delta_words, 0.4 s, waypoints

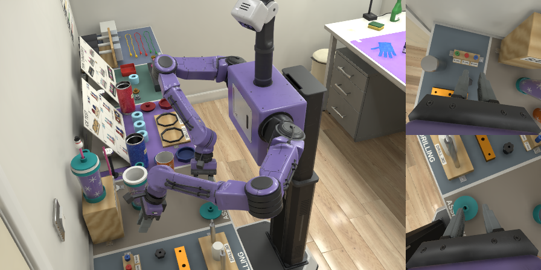R -67 1108 1068, -7 91 -42, -99 -10 -3, 42. L -262 1035 854, -40 91 -12, -28 0 96, 24. Base. Camera 2019, -4 62 79, 100 6 0

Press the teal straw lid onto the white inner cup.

R right 23 down 32 near 19 ccw 11 tipright 5 L right 0 tipaway 0 B500500500
